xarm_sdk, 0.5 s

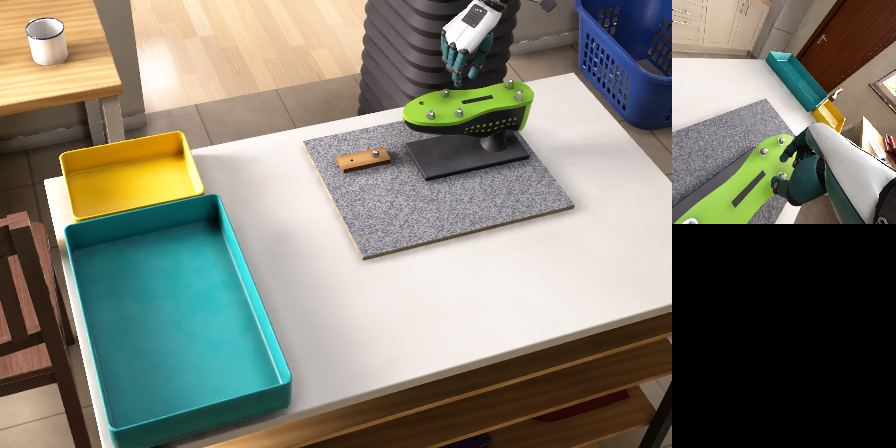R 558 -341 1054, 0 1 -100, 25 -97 -1, 12, tips 15 28 124, 15 66 126, 6 43 74, -10 41 66, -22 39 59. Base. Camera 1707 -1240 2097, -62 34 -71, 45 89 4
arm.set_servo_cartesian([557.9, -340.5, 1054.0, -179.7, 0.0, 14.2])
arm.set_gripper_position(106)
arm.move_thumb(14.7, 27.6, 124.1)
arm.move_index(14.8, 66.1, 126.0)
arm.move_middle(5.9, 43.0, 73.8)
arm.move_ring(-9.7, 40.6, 65.5)
arm.move_little(-21.6, 38.9, 59.0)
base.move(0.0, 0.0, 0.0)

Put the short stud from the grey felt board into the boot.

arm.set_servo_cartesian([527.9, -429.8, 1049.5, -179.9, -0.1, 36.4])
arm.set_gripper_position(108)
arm.move_thumb(14.0, 27.2, 123.9)
arm.move_index(14.6, 65.7, 125.9)
arm.move_middle(5.7, 43.1, 73.6)
arm.move_ring(-9.7, 40.6, 65.6)
arm.move_little(-21.3, 38.9, 58.2)
base.move(0.0, 0.1, 0.0)
